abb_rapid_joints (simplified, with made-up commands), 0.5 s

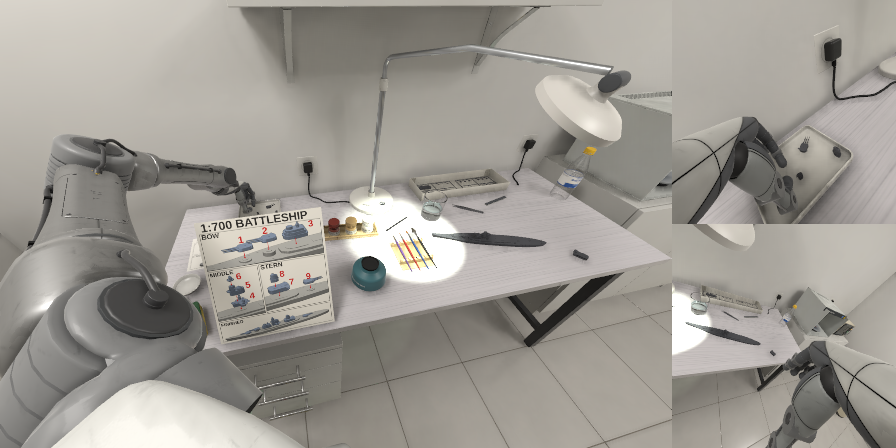R joints 54 68 -25 127 66 -98 58, 603 -301 357, 0 0 -100, 100 0 0, 104, tips 9 -10 133, 25 112 135, 7 113 135, -11 113 131. L joints 43 87 -77 69 120 -18 10, 573 749 32, 12 -26 -96, -87 -48 2, 5, tips 17 -35 122, 19 -66 124, 7 -47 80, -11 -44 71. Torso joints 670. Base. Head 34 41. Camera 124 49 626, 62 42 -66, 57 -82 0
T_ROB_R: MoveAbsJ [54.1,67.7,-24.8,126.8,65.8,-98.4,58.1], v10, fine, tool0;
T_ROB_R: g_MoveTo 103.7;
T_ROB_R: Set_thumb [8.8,-10.0,133.1];
T_ROB_R: Set_index [24.9,112.2,134.9];
T_ROB_R: Set_middle [6.5,112.7,135.3];
T_ROB_R: Set_ring [-11.4,113.1,131.3];
T_ROB_L: MoveAbsJ [42.5,87.3,-76.9,68.6,119.9,-18.5,10.3], v10, fine, tool0;
T_ROB_L: g_MoveTo 5.3;
T_ROB_L: Set_thumb [17.1,-35.0,122.5];
T_ROB_L: Set_index [18.6,-65.9,124.2];
T_ROB_L: Set_middle [6.7,-47.1,80.2];
T_ROB_L: Set_ring [-10.8,-43.6,71.3];
Set_torso [670.0];
Set_base [0.0,0.0,0.0];
Set_head [34.5,41.2];

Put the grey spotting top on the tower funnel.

T_ROB_L: MoveAbsJ [32.6,81.8,-58.1,57.6,135.6,-28.9,-8.6], v200, fine, tool0;
T_ROB_L: g_MoveTo 5.5;
T_ROB_L: Set_thumb [17.5,-34.7,122.5];
T_ROB_L: Set_index [18.5,-66.0,124.1];
T_ROB_L: Set_middle [6.2,-47.1,79.5];
T_ROB_L: Set_ring [-10.8,-43.6,71.4];
